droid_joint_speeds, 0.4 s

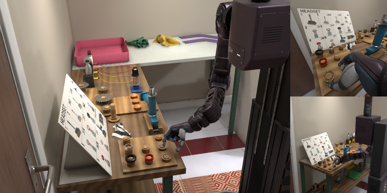R joints -3 12 -58 103 -47 -73 132, 365 29 859, 51 44 -74, 64 -77 -1, 33, tips 13 8 105, 12 71 105, 5 37 62, -8 34 56, -18 33 50. Torso joints 800. Base. Camera 611 913 1557, -15 -88 -46, -98 19 -4

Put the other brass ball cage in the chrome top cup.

[0.09, -0.12, 0.01, -0.31, -0.02, 0.13, 0.11, 0.59, 0.000, 0.000, 0.000, 0.000, 0.000, 0.000, 0.000, 0.000, 0.000, 0.000, 0.000, 0.000, 0.000, 0.000, 0.000, 0.000, 0.000, 0.000, 0.000]
